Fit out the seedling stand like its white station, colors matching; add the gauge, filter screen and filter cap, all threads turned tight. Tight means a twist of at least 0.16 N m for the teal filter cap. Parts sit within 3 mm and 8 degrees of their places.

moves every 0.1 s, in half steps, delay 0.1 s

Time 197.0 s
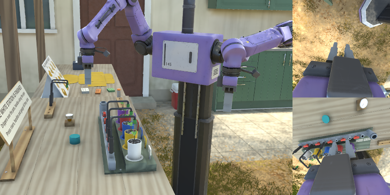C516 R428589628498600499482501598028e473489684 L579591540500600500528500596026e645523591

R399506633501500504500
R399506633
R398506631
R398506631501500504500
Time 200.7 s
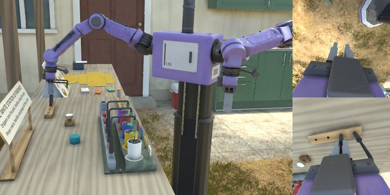C516 R363628708494600499482500598011e433523710 L579591540500600500528500596026e645523591

R506450499
R511422494
R525410481
R548414454
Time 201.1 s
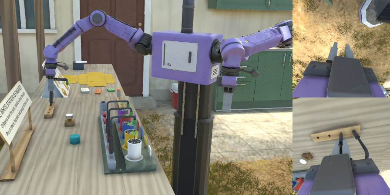C516 R365617707493600499481500598011e436516710 L579591541500600500528500596026e645523591

R570426428500500498500
R590444404
R603460389501502496500
R614472381
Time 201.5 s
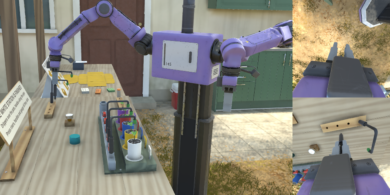C516 R377608694494600499482500598011e447502702 L579591541500600500528500596026e645523591

R618480378501500496500
R617484376
R615486377499500496500
R616488379499500494500
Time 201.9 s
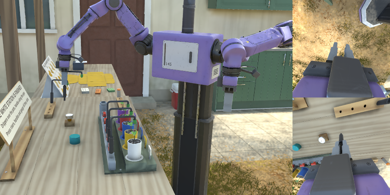C516 R396605674495600500482499598011e459494691 L579591540500600500528500596026e645523591

R618486378
R617486376
R619486376499500496500
R619486376
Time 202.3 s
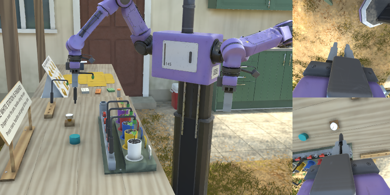C516 R417602652497600500482500598011e471490682 L579591540500600500528500596026e645523591

R617486376
R617486376499500496500
R617486376
R617490376501498496500
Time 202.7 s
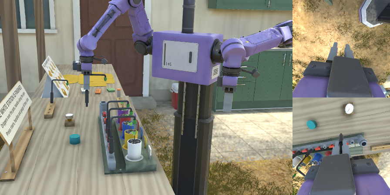C516 R433600635497600500482500598011e484490674 L579591540500600500528500596026e645523591

R618498378
R609518386499500496500e529522458
R595538401499500496500e503526463
R566554431e478528468
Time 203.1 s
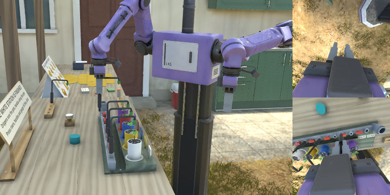C516 R451602616498600501482499598011e491493667 L579591540500600500528500596026e645523591

R539562458
R517552481
R507536493
R504518497
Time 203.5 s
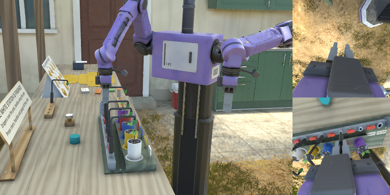C516 R455610611500600501482499598011e488497662 L579591540500600500528500596026e645523591

R502510500
hold
hold
hold
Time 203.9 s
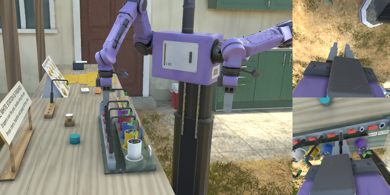C516 R456612611500600500482500598011e488498662 L579591540500600500528500596026e645523591

hold
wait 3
R498502500
R498508500
R498512502
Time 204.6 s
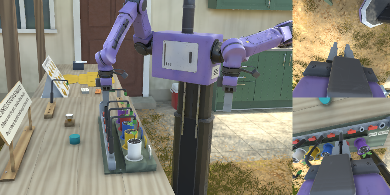C516 R456612611500600500482500598011e487498661 L579591540500600500528500596026e645523591

R500514502
R500514502
R500514500
R500514500
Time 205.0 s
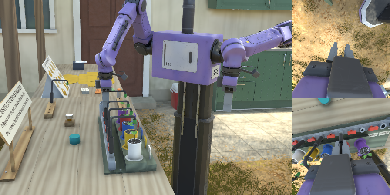C516 R456614611500600500482500598011e487499660 L579591540500600500528500596026e645523591

R500514500
R500516500
R500516500
R500514500
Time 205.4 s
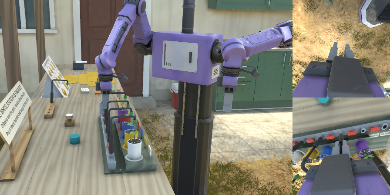C516 R456617611500600500482500598011e486500659 L579591540500600500528500596026e645523591

R500514500
R500514502
R500516502
R500520502
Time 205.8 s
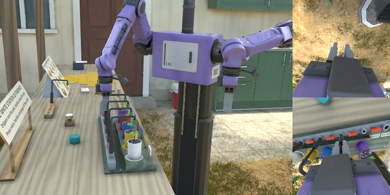C516 R456618611499600500482500598011e486501658 L579591541500600500528500596026e645523591

R500526502
R498528500
R500534502
R498536502
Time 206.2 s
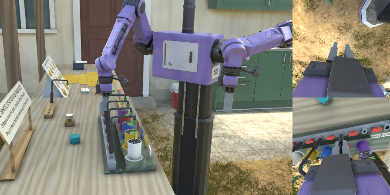C516 R456620611500600500482500598008e485502658 L579591541500600500528500596026e645523591

R498502498
hold
hold
R498502498500500500500 L498500498
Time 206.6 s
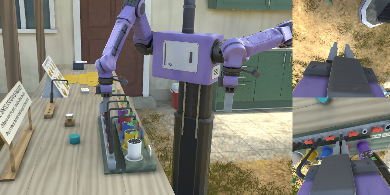C516 R456620611500600500482500598007e485502658 L579591541500600500528500596026e645523591

hold
hold
R498498500
R498496500
R498494500
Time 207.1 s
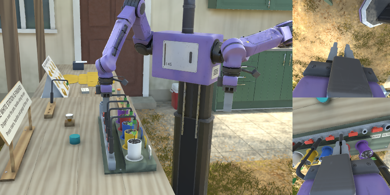C516 R456620611500600500482500598007e485502658 L579591540500600500528500596026e645523591

hold
hold
R500500502
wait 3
R500500500500500500521
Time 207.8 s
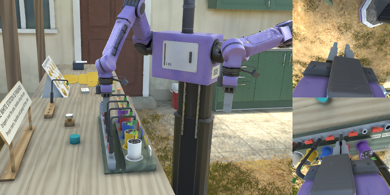C516 R456620611500600500482500598007e485502658 L579591540500600500528500596026e645523591

hold
hold
hold
R500498500
R498476500
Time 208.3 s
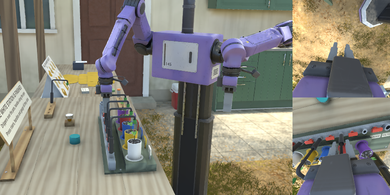C516 R456620611500600500482500598028e485502658 L579591540500600500528500596026e645523591

R498446500
R498414500
R500394502
R499390504
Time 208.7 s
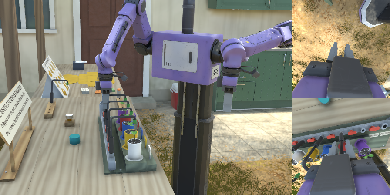C516 R456608611500600500482500598028e488496663 L579591540500600500528500596026e645523591

R494396509
R475410529
R451424556
R427446587500500500500
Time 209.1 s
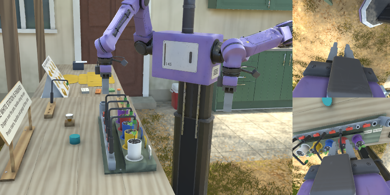C516 R452593615500600500482500598028e490490673 L579592540500600500528500596026e645523591

R411468610500500502500
R399486625
R396498629500500502500
R394504630500500502500
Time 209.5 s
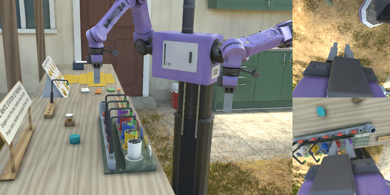C516 R437588633499600499482501598028e484485684 L579591541500600500528500596026e645523591

R394506630501500504500
R392508632501500504500
R392506632501500504500
R393508634501500504500e454508547
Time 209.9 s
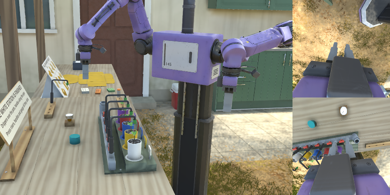C516 R422589652498600499482501598028e476485694 L579591540500600500528500596026e645523591

R393508634e461512521
R390508632501500504500e466516494
R390506632501500504500e460520483
R390504630e452526484
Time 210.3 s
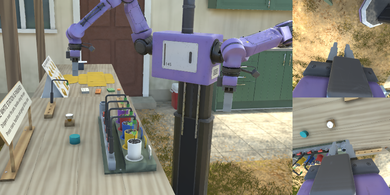C516 R404590673497600498482501598028e470487697 L579591541500600500528500596026e645523591

R390504632501500506500e440530507
R390504632
R391506634e427542536
R391510634501500504500e422550541
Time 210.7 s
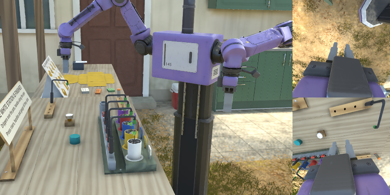C516 R387591694495600498482501598028e459493700 L579591540500600500528500596026e645523591

R390516632501500504500e421560547
R399530623501500506500
R409548611
R432562582
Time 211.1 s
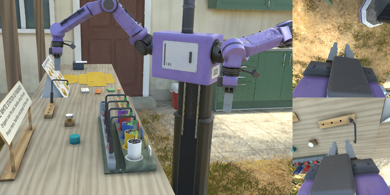C516 R368595717494600497482502598028e446503709 L579591540500600500528500596026e645523591

R457568551
R478558522
R489540508
R496520501
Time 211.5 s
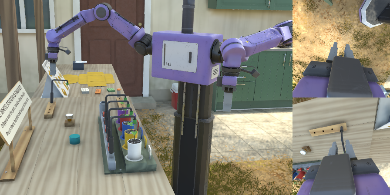C516 R363605723494600497482501598028e440511712 L579591541500600500528500596026e645523591

R498510500
hold
hold
hold
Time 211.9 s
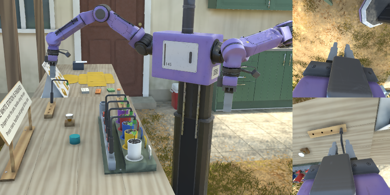C516 R362606723493600498482501598028e439512712 L579591540500600500528500596026e645523591

hold
hold
R496520499
R490544500502500498500
R488580500
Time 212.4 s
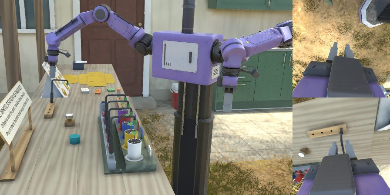C516 R362609723493600498482501598028e438514712 L579591540500600500528500596026e645523591

R488600500
R492602499
R494588499
R498558498
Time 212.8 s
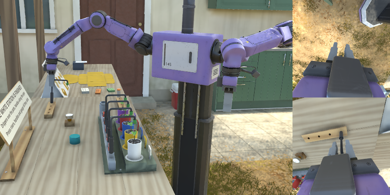C516 R360625723494600499482500598028e433524713 L579591540500600500528500596026e645523591

R500530500500500502472
hold
hold
hold
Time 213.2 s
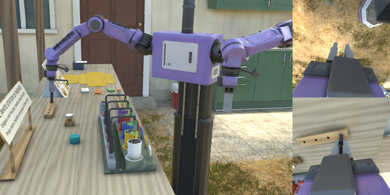C516 R360629723494600499481500598011e432526713 L579591540500600500528500596026e645523591

R500496500
R502474500
R506446499
R513420492
R527412479
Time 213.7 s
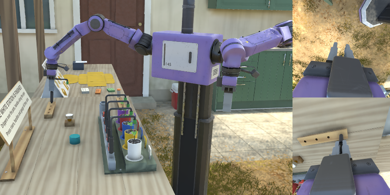C516 R360624723493600499482500598011e434521713 L578591541500600500528500596026e645523591

R552416452500500498500
R577426425
R602442402499500496500
R618458389501500496500
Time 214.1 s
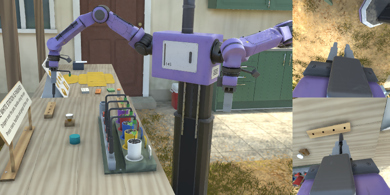C516 R371610712493600499481500598011e443506706 L579591541500600500528500596026e645523591

R625472383
R626480381501500496500
R626484379
R626486379499500494500
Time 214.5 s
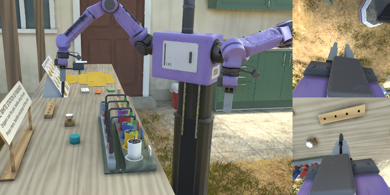C516 R388606696494600499482500598011e457495695 L579591540500600500528500596026e645523591

R628486379
R628484379501500494500
R628484379e598474439
R628484379e601482443
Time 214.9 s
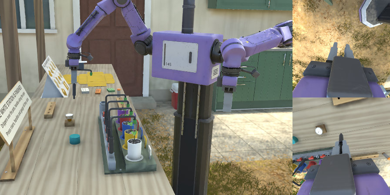C516 R411602674496600500482500598011e472489685 L579591540500600500528500596026e645523591

R628486379499500496500e601486451
R628486379e598492459
R626488379499500494500e595498466
R624496381e584504470
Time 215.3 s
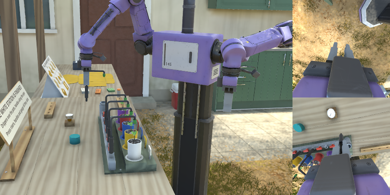C516 R429600657497600500482500598011e489487677 L579591540500600500528500596026e645523591

R618514389e552508476
R604534403501498496500e520510478
R574554429e486512478
R545562457
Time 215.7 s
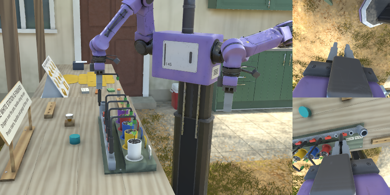C516 R447602639499600501482499598011e496489673 L579591540500600500528500596026e645523591

R521554480
R509536492498500498500
R504520497
hold
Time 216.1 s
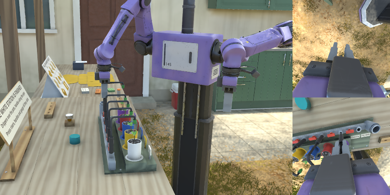C516 R451611636500600500482500598011e492491670 L579591540500600500528500596026e645523591

R502504500
hold
hold
hold
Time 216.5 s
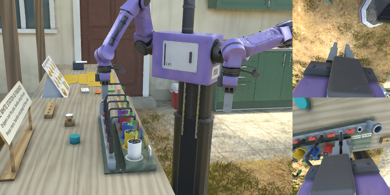C516 R451611636500600500482500598011e492491670 L579591540500600500528500596026e645523591

hold
R500500500
hold
R498502500
R498506500
R498510500
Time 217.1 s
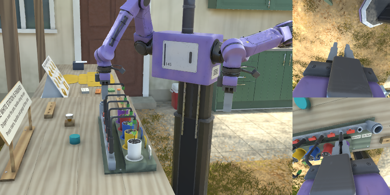C516 R451612636500600500482500598011e491491670 L579591540500600500528500596026e645523591

R498512500
R500514500
R500514502
R500516502
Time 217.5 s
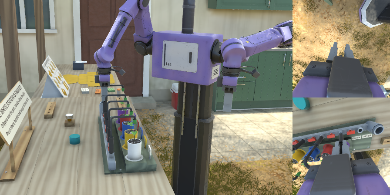C516 R451614636500600500482500598011e490492668 L579591540500600500528500596026e645523591

R500516502
R500516500
R500514500
R500514500
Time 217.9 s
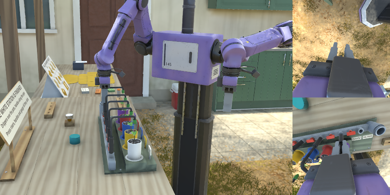C516 R451617636500600500482500598011e489493667 L579591540500600500528500596026e645523591

R500514500
R500514500
R500514500
R500516500
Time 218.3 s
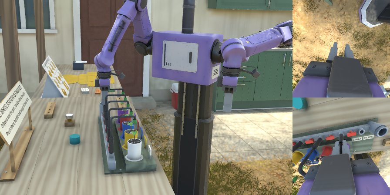C516 R451618636500600500482500598011e487494666 L579591540500600500528500596026e645523591

R500520502
R498526502
R498528500
R498502498
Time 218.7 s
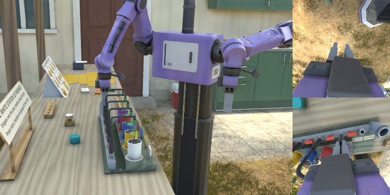C516 R451620636500600500482500598007e486495665 L579591541500600500528500596026e645523591

hold
hold
R498502500 L498500498
hold
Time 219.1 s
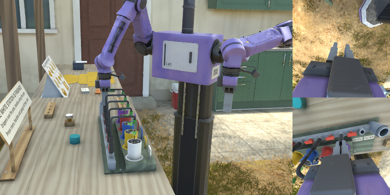C516 R451620636500600500482500598007e487495666 L579591540500600500528500596026e645523591

hold
R498498500
R498494500
hold
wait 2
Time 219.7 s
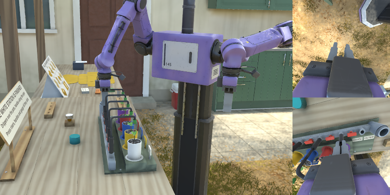C516 R451620636500600500482500598007e487495666 L579591540500600500528500596026e645523591

R500500502
hold
hold
hold
R500500500500500500521
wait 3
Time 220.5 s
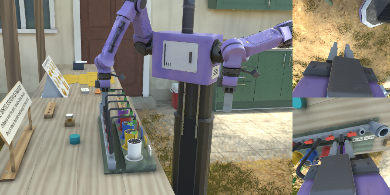C516 R451620636500600500482500598028e487495666 L579591540500600500528500596026e645523591

R500498500
R500480500
R498454500
R498432500
R498420500
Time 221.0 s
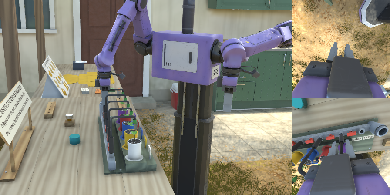C516 R451616636500600500482500598028e490492669 L579592540500600500528500596026e645523591

R500418502
R500418500
R500422500
R500430500
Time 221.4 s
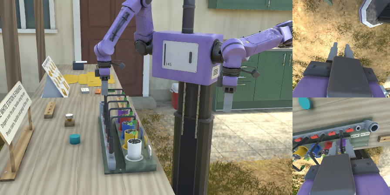C516 R451601636500600500482500598028e496487676 L579592540500600500528500596026e645523591

R500450500
R500472500
hold
R498498500
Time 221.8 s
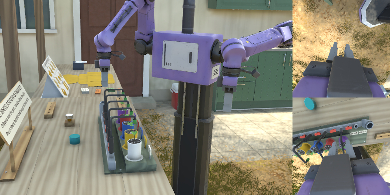C516 R451594636500600500482500598028e499486679 L579591540500600500528500596026e645523591

hold
hold
B500500499
B500500493
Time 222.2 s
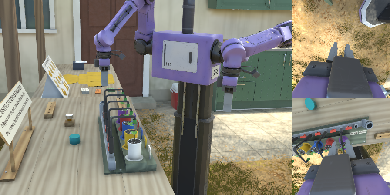C516 R451594636500600500482500598028e499486679 L579592540500600500528500596026e645523591

B501500482
B501500470
L494500501 B502500460
R496500503 B502500451
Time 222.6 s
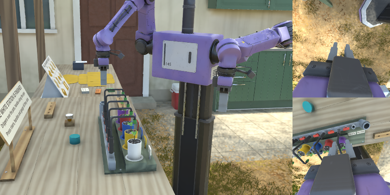C516 R447594644500600500489500599028e498486684 L567592539500600500535500594026e637523584

B502500443
L498500500 B502500435
R501500504 B503500429
L498498500 B503500424
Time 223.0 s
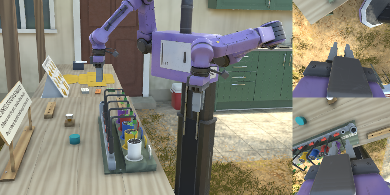C516 R440594665500600500507500600028e497486695 L539592540500600500552500586026e615523571

B503500420
B503500417
B503500416
B503500417
